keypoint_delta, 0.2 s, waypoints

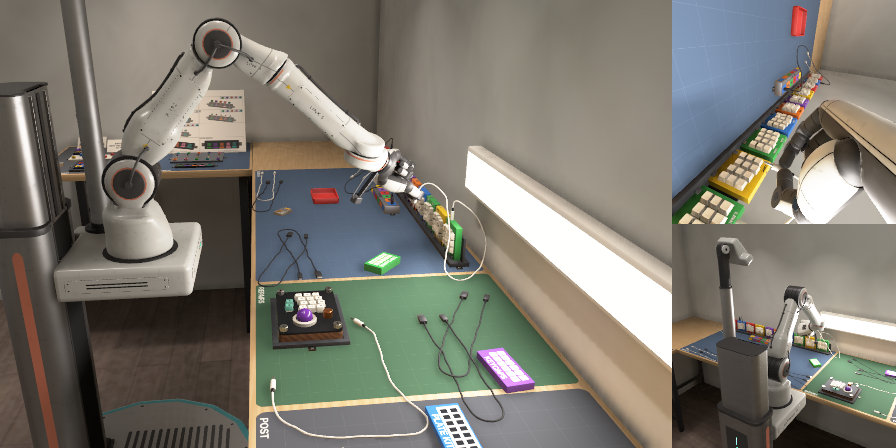R 230 505 1576, 81 55 18, -28 10 95, 0, tips 22 55 154, 27 77 158, 9 64 88, -14 62 79, -31 60 72. Base. Camera 659, 0 35 94, 100 -1 0

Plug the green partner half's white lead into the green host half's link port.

R512508539518469495519467504t509529482i506473480m500500500r499500499l500500500 B500500500
